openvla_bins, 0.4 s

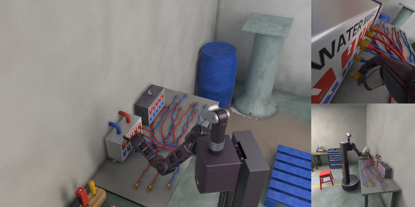R -138 310 1967, -33 76 56, 49 -37 79, 12, tips 10 27 104, 20 52 105, 6 52 106, -9 36 47, -18 35 43. Base. Camera 1508, -3 -78 -62

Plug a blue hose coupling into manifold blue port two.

118 124 132 128 136 134 1 127 123 131 129 131 129 128 130 130 128 128 128 128 128 128 128 128 128
